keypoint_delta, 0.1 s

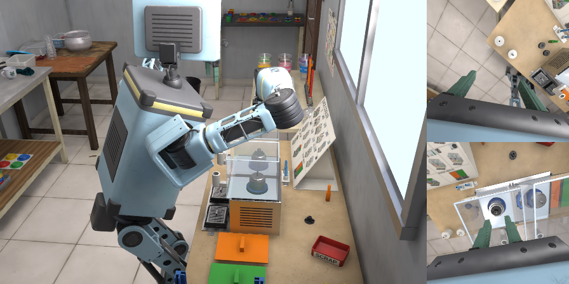R 170 764 1434, 0 100 0, -12 0 -99, 30. L -29 708 1859, 0 100 0, 35 0 -94, 92. Base. Camera 1109, -2 50 87, 100 3 0

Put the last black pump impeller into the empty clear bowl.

R537488469500500504499500495 L500500500 B500500500
